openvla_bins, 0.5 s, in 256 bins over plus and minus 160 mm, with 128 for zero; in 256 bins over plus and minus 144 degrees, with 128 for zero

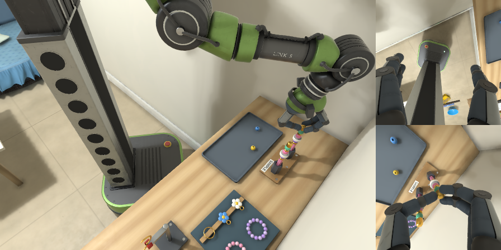R 322 12 658, 27 63 73, 96 -13 -24, 2, tips 0 -10 128, 12 10 130, -12 9 130. L 30 -323 808, 5 65 76, 30 71 -63, 126, tips 0 75 145, 12 -74 147, -12 -74 147. Base. Camera 669, -3 -64 -77

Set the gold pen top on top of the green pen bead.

129 128 128 129 164 171 0 128 128 128 128 128 128 128 128 128 128 128 128 128 128 128 255 128 128 128 128 128 128 128 128 128 128 128 128
